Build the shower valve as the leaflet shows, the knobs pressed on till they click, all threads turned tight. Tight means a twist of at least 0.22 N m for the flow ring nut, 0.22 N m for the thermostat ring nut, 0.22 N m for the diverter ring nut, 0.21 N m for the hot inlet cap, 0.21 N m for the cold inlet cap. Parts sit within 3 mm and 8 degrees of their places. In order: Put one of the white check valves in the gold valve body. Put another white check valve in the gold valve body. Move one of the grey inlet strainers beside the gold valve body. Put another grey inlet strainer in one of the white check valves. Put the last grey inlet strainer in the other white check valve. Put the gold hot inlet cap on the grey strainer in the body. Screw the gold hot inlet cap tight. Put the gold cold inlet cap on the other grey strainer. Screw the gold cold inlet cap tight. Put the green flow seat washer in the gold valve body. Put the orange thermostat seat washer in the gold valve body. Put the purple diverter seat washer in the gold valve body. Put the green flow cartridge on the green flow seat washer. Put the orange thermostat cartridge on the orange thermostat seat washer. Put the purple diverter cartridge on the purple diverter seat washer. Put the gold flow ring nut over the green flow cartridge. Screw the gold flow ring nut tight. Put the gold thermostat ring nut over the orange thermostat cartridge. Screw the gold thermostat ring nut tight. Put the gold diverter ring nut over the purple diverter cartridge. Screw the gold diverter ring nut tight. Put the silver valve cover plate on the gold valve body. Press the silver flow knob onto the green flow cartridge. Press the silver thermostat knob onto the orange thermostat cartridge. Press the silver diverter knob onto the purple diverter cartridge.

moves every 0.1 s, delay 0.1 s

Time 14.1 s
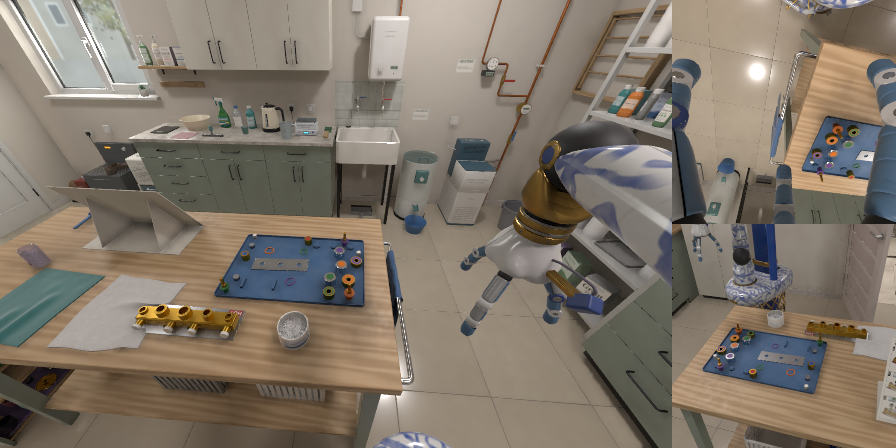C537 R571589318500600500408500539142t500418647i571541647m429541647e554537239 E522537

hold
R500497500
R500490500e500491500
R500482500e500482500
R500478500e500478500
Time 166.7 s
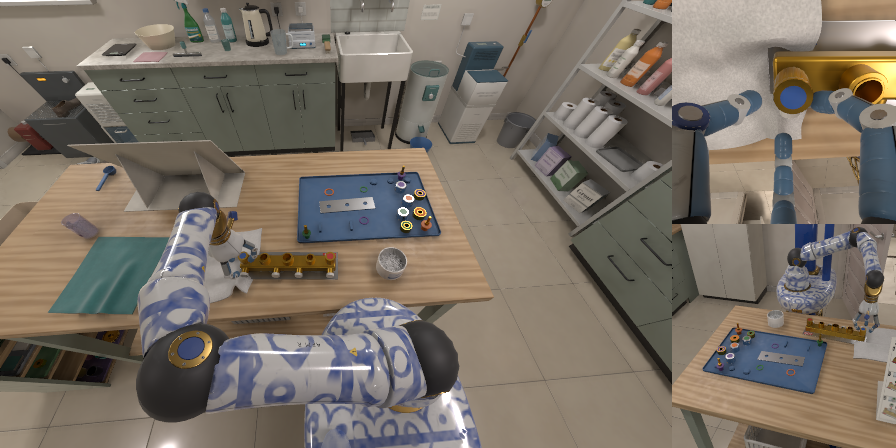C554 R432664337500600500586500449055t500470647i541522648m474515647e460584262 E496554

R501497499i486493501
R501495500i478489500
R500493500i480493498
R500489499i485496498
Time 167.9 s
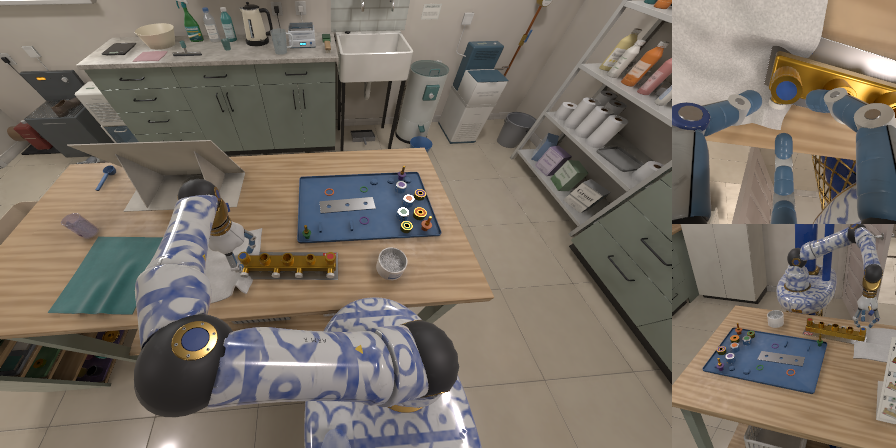C554 R436656340500600500599500487045t500470647i526515647m474515647e464576265 E496554

R512499508500470500500
R508500505500478500500
R505500504500485500500
R504500502500492500500
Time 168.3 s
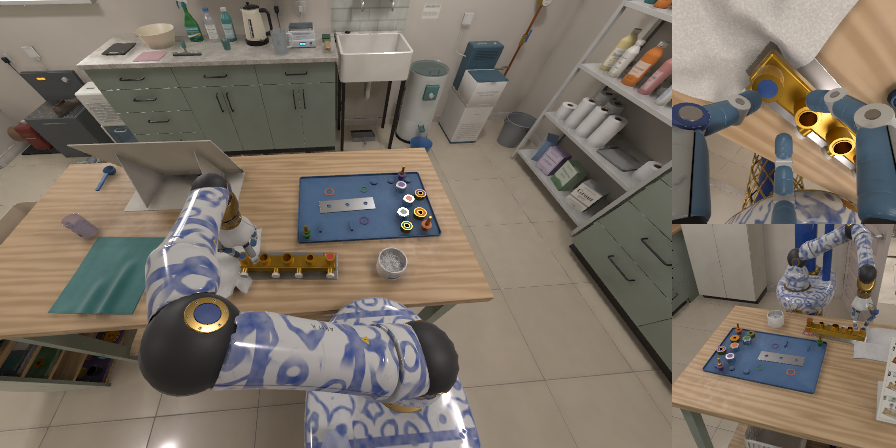C554 R440656342500600500597500526045t500470647i526515647m474515647e466572268 E496554

R501500501500497500500
hold
R500500500
hold
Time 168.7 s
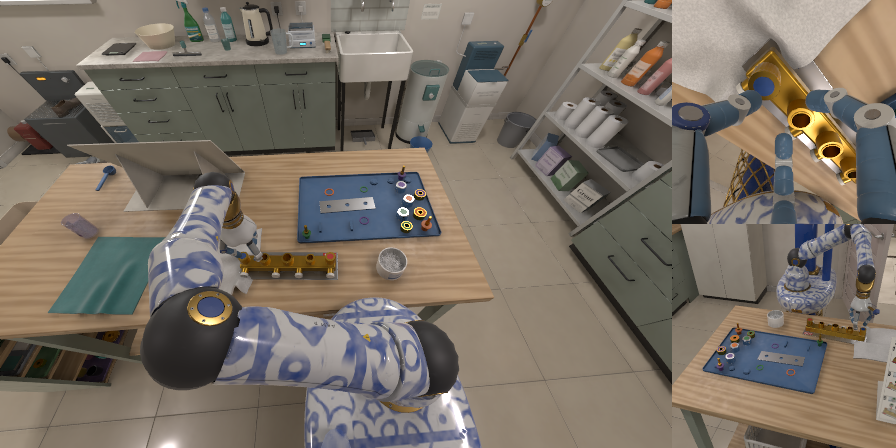C554 R441656343500600500594500533045t500470647i526515647m474515647e467572269 E496554

Rt500497501i503502501m497502501
Rt500483504i514508504m486508504
Rt500466504i530517504m470518504
Rt500459500i538522499m462522499
Rt500465496i531518496m469518496
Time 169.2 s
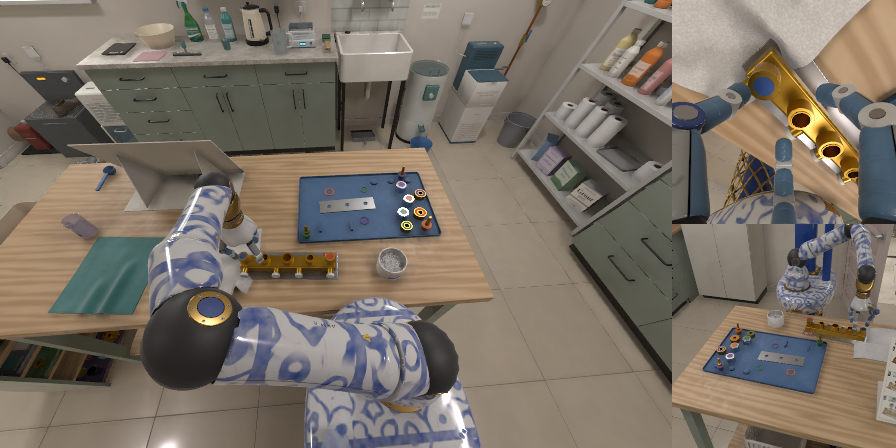C554 R441656343500600500594500533078t500452651i540523651m460523651e467572269 E496554

Rt500481495
Rt500492497i507504497
hold
hold
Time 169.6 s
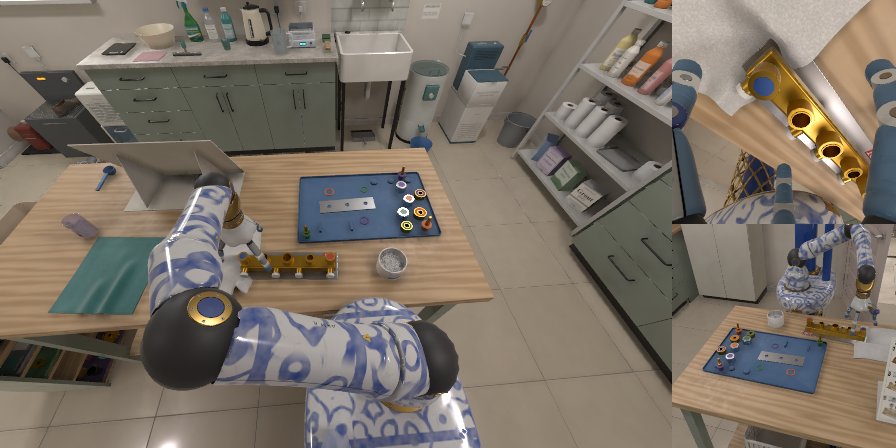C554 R441656343500600500594500533142t500418647i570540647m429541647e467572269 E496554

Rt500501501
R504499503t500510500i495497500m505497499
R508499506500499500500t500513500i490494500m510494500
R513500511500498500500i490494500m509495500e500501506
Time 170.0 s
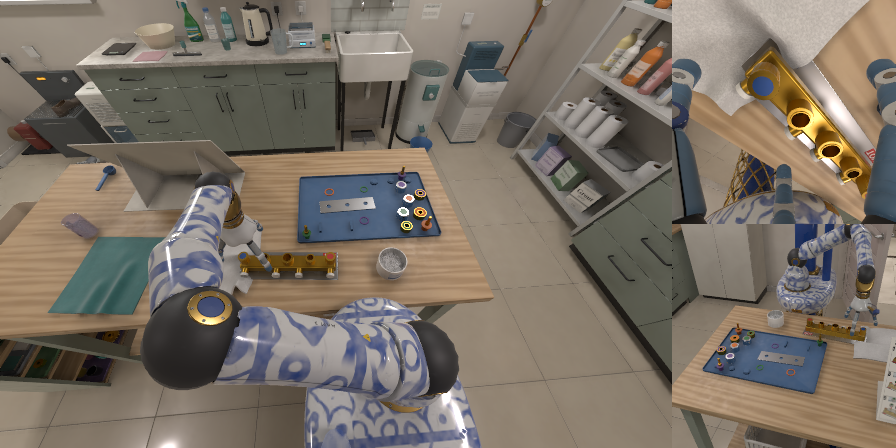C554 R442656344500600500594500533138t500424647i567539647m433539647e467571269 E496554

R518500516500498500500t500507500i490495500m509495500
R524500522500498500500t500506500i490495500m509495500
R529500527500497500500t500505500i490495500m509495500
R531500528500496500500t500506500i490494500m509495500
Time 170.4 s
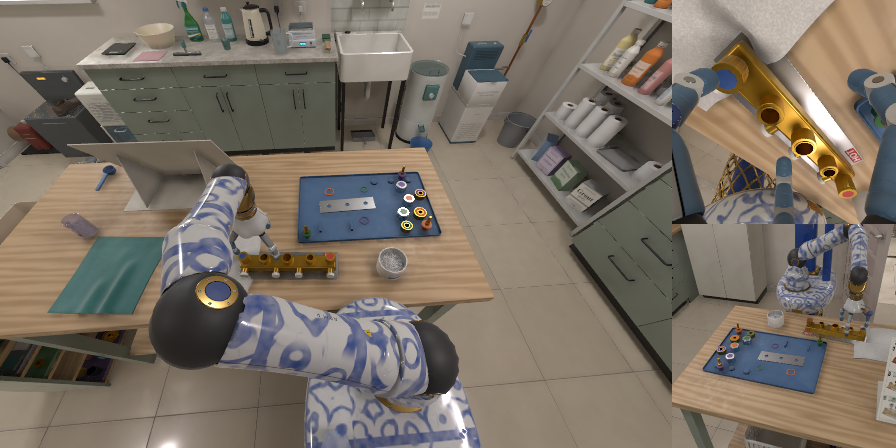C554 R449656350500600500593500536115t500434647i556533647m443533647e468571274 E496554

R531500528501496500500t500507500i490494500m509495500
R531500528501497500500t500507500i490494500m509495500e504500523
R531500528500497499500t500508499i490494498m509494499e504502524
R531500528500496499500t500508500i490494494m510494497e506501526
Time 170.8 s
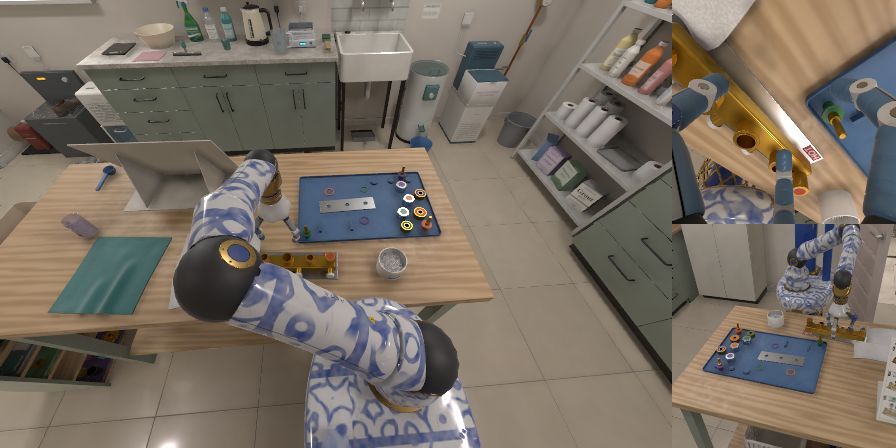C554 R465656364500600500591500542089t500443647i542525647m455526647e470570288 E496554

R532500528500496500500t500508500i490494490m510494493e508501526
R531500528501497500500t500508500i489494488m511494489e509502526
R531500528501497500500t500511496i492495492m511494489e510502526
R531500527500497500500t500512491i497498495m504498494e511503527
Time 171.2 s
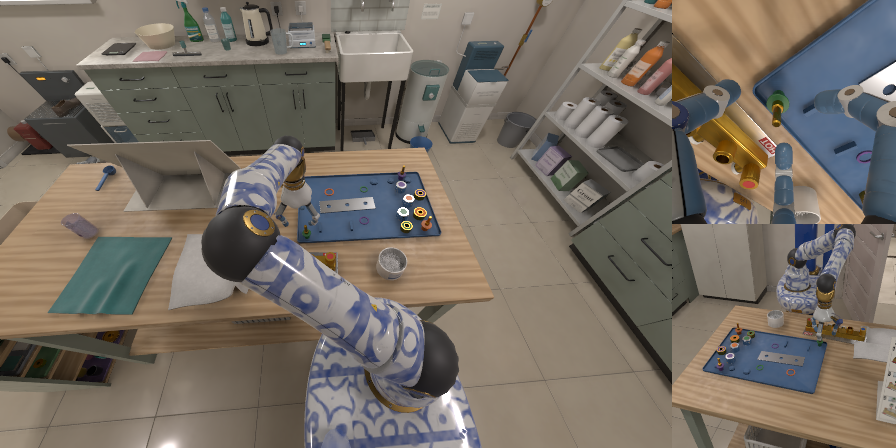C554 R477656375500600500589500546064t500452647i530517637m467519640e473570297 E496554

R531501527500497500500t500512489i498499499m503498497e512505528
R531501528501496500500t500511490m502499498e513506528
R532501528501496500500t500510498i492495497m507496497e514506528
R531501528501497500500t500496503i499500499m501499499
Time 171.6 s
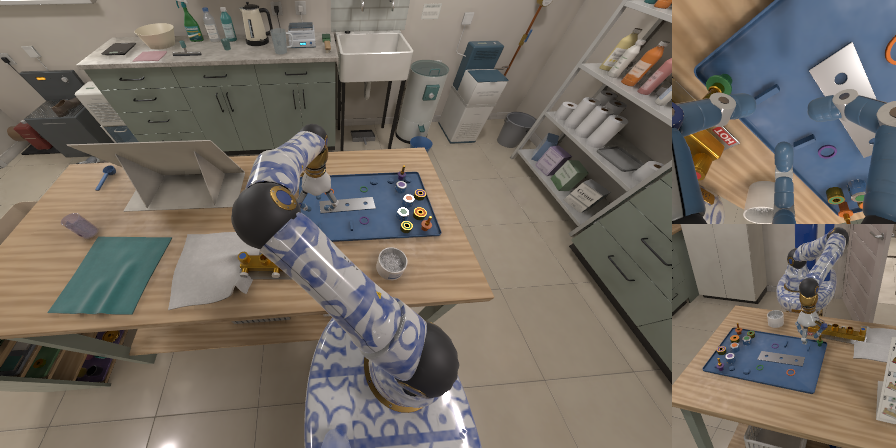C554 R493656389500600500586500552044t500469634i525515633m474515633e481573313 E496554

R531502528501497500500t500497500i501500500
R532502527500496500500t500500496m498501501
R531502527500496500500t500504496i499500500m502499500
R531503528501497500500t500509496i488493494m512493494
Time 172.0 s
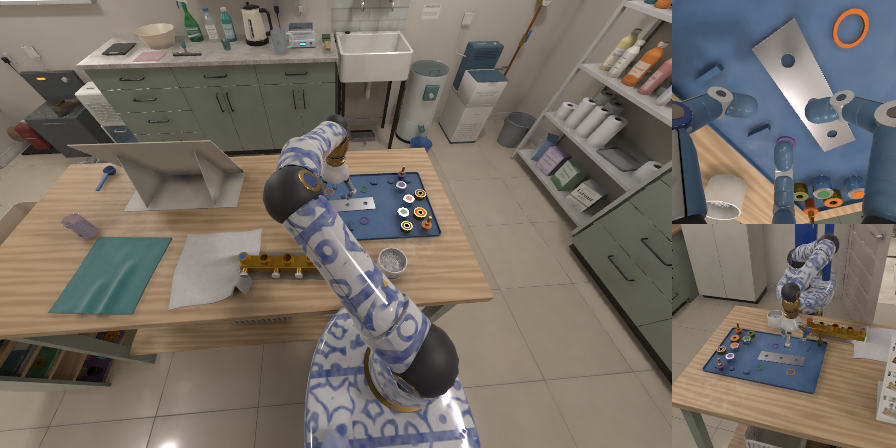C554 R505657400500600499583500556043t500468635i524514632m475514632e487576323 E496554

R531504528501497500500t500500499i501501500m500501500e522515526
R531505528501497500500t500499501i504502502e524517526
R531507527501496501500t500497501e527517525
R530510526501496501500
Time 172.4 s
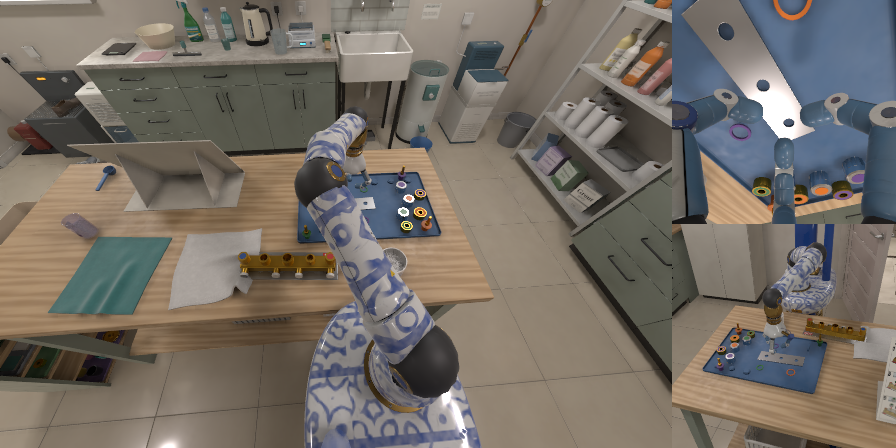C554 R521659414500600499580500560039t500471633i523513632m477514632e501585338 E496554

R528513525501497500500
R522515520501497500500
R515516513
R508514507501499500500
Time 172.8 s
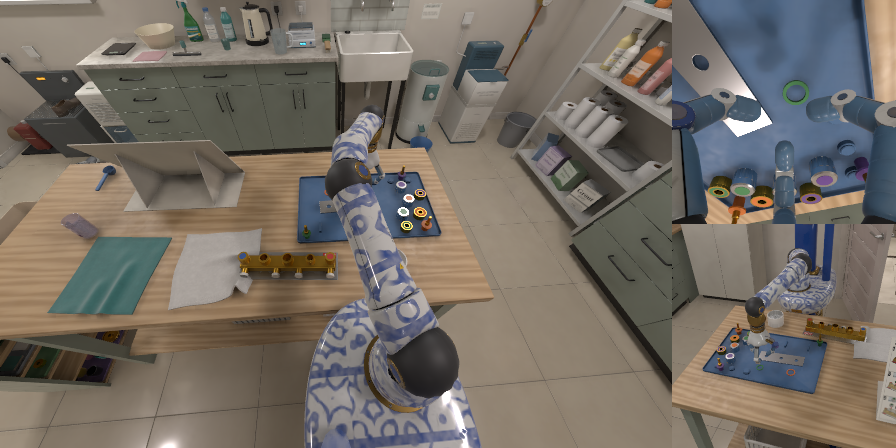C554 R532665423500600499577500564042t500471633i525514633m475515632e512593346 E496554

R503510503501499500500
R500506501
hold
hold
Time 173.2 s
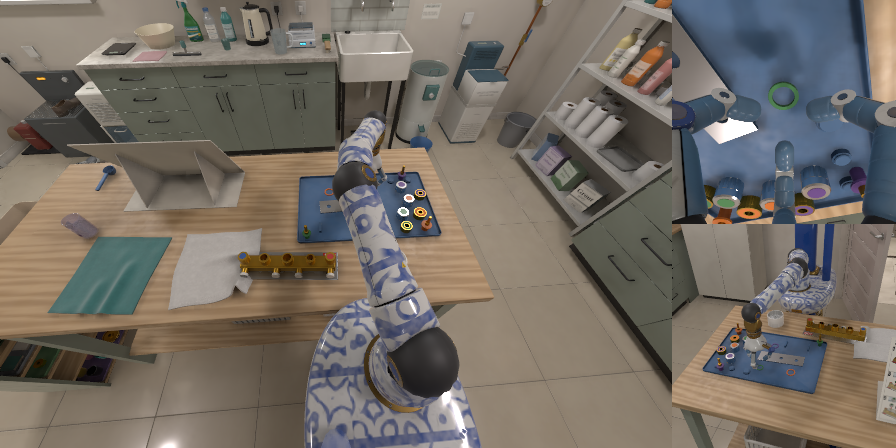C554 R534669425500600500576500565042t500471633i525514633m475515632e513595347 E496554

hold
hold
R500505499
R500512498
R499515498
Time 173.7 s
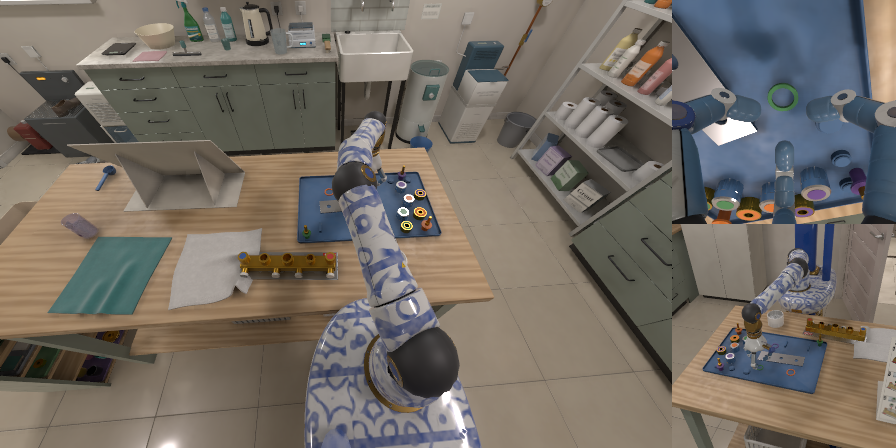C554 R533671424500600500576500565042t500471633i525514633m475515632e512596347 E496554

R500515499
R500513500
R500510500
R500506500
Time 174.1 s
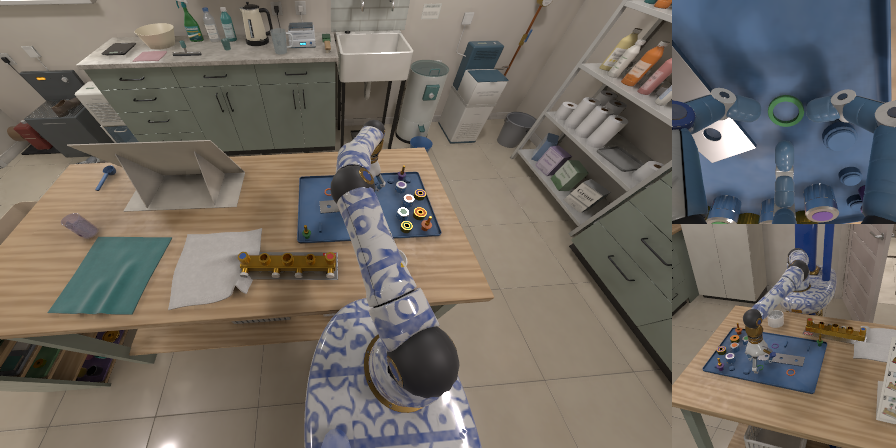C554 R533677424500600500576500565042t500471633i525514633m475515632e512598347 E496554

R500504500
hold
hold
Rt500507500i496498500m503497500
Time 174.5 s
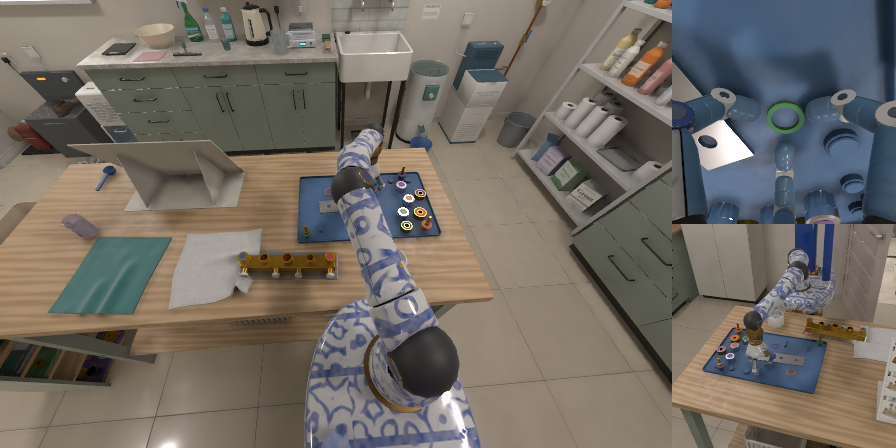C554 R533679424500600500576500565042t500471632i525514632m475515632e512598347 E496554

hold
hold
Ri496498501m504498501
Rt500502501
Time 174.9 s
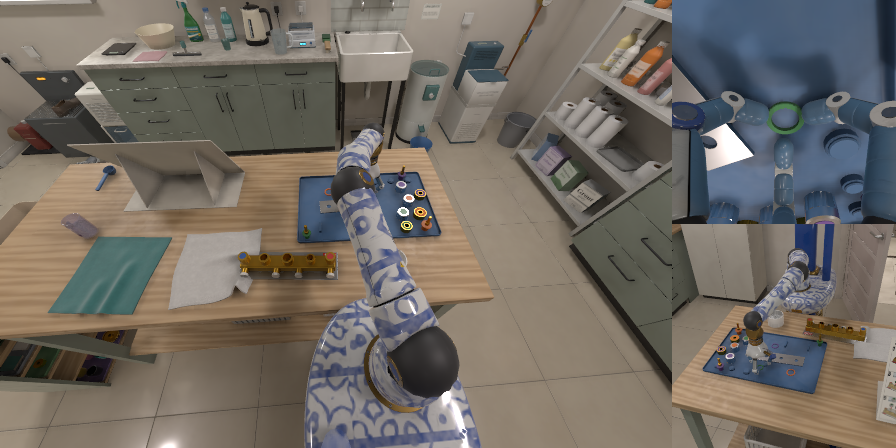C554 R533679424500600500576500565032t500477632i521512632m478512632e512598347 E496554

Rt500497501i501500501m504498501
Rt500497500m504498500
Rm504498500
Rm504498500
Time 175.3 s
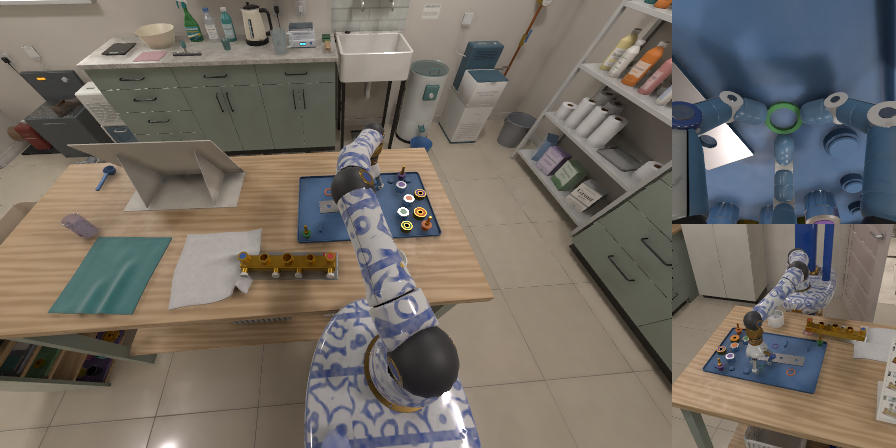C554 R533679424500600500576500565029t500475632i521512632m484509632e512598347 E496554

Rm504498500
Rm504498500
Rt500501500i500500501m499500500
Rt500503499i497499499m501499499
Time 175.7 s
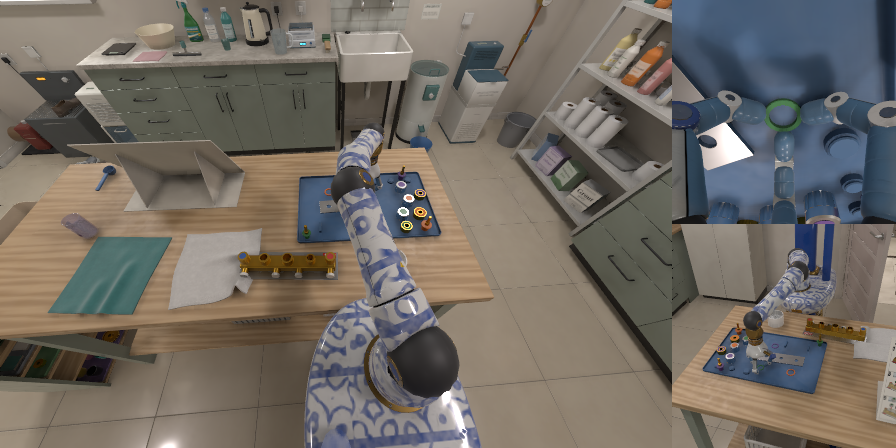C554 R533679424500600500576500565027t500475632i521512632m487508632e512598347 E496554

Rt500505499i495497498m503498498
Rt500504499
R500499499t500504499m504497498
R500497500i495496497m504497497
R500495500t500505498
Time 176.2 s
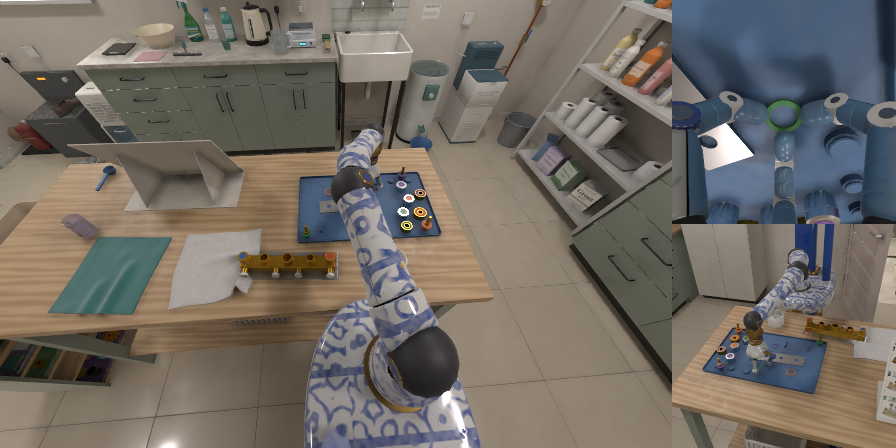C554 R533678424500600500576500565026t500476633i520512632m487508632e512598347 E496554

R500492499500498500500
R500488499500495500500
R498482495500490500500e494489495
R494475489500485500500
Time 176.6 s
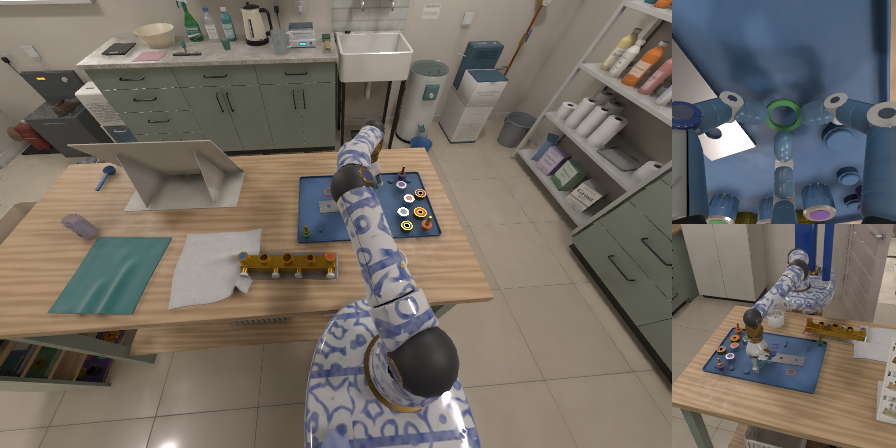C554 R533675424500600500573500568026t500476633i520512632m487508632e512596347 E496554

R487471478500479500500
R479473463500473500500
R473478453499469499500m504498498
R470484449499468499500e471461458
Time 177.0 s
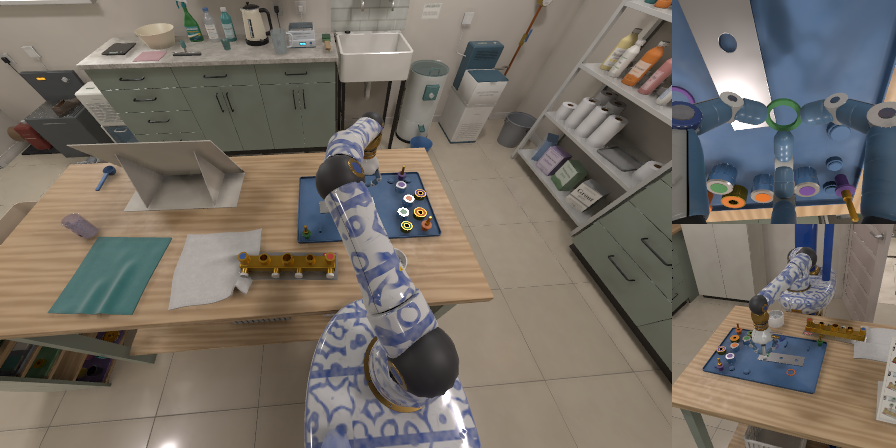C554 R526663411499600501543499590026t500476633i520512632m487507631e500577333 E496554

R470490448499468499500e476464456
R470494447499468499500e484466456
R469495446499468499500e490468456
R469496446498468499500e495470456
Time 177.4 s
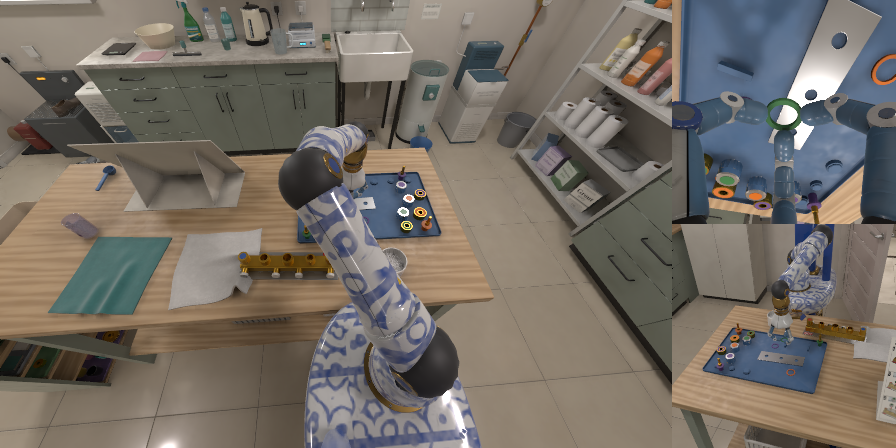C554 R513659388500600502495498600025t500476633i520512632m487508632e492561313 E496554

R470497446498468499500e500472458
R470498447499468500500e504474459
R469499447499468500500
R469499446499468499500
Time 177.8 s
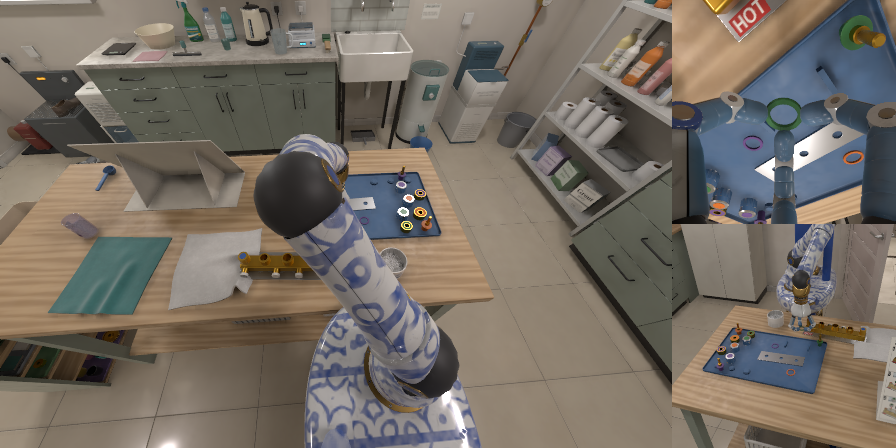C554 R499658365499600501448499586025t500476633i520512632m487508632e494549294 E496554

R473499451499471499500t500505497i495494497m504499498
R478500461499477500500
R483500472499483500500
R488500480499488500500
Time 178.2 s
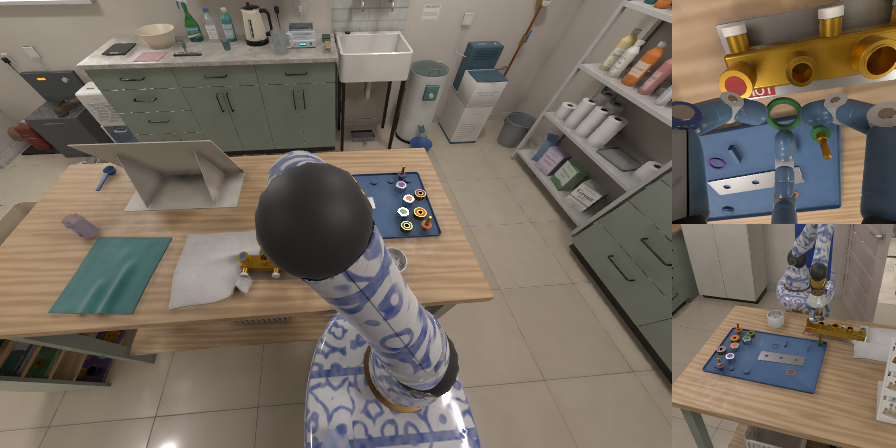C554 R488658347500600501421499561025t500476633i520512633m488508632e499543285 E496554

R493500488499493500500
hold
hold
R500499500m502498499
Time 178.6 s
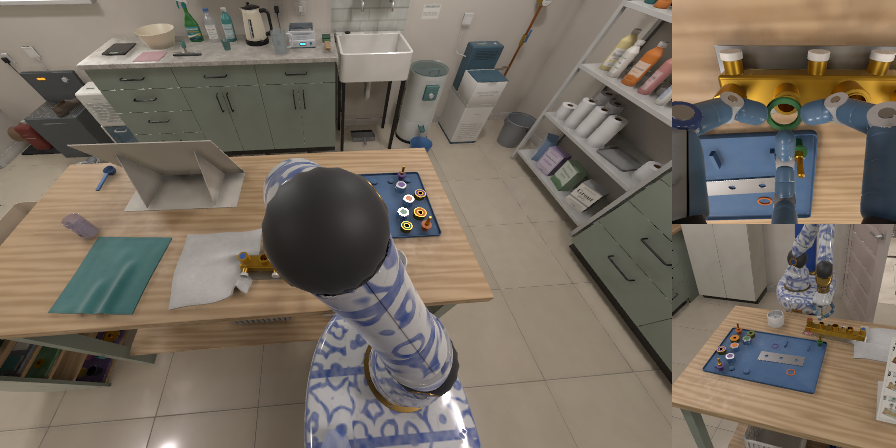C554 R485658341500600500414500551025t500476633i520512633m488508632e501542282 E496554

hold
R500500502499500500500
R499502505498500500500
R499504506498500500500
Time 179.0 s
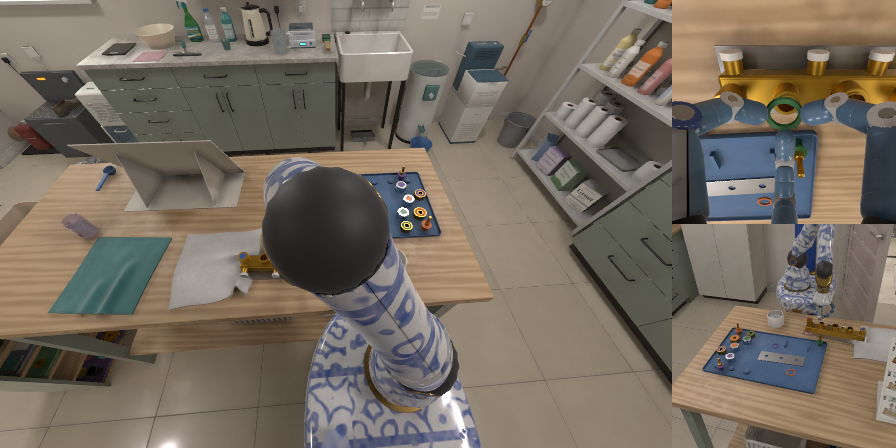C554 R485658342500600499414500551025t500476633i520512633m488508632e500543283 E496554

R500505504498500500500
R500507502
R500512501e490507504
R500512501
